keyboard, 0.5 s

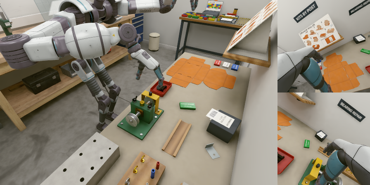R 52 453 662, 0 100 1, 84 0 -55, 110, tips 21 -7 154, 34 123 155, 9 123 155. L 294 193 1153, 0 100 -1, -91 0 42, 119, tips 22 14 152, 30 -130 154, 6 -130 154. Base. Camera 656, 0 63 78, 100 0 0

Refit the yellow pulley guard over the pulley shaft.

R> a38 r46 w25
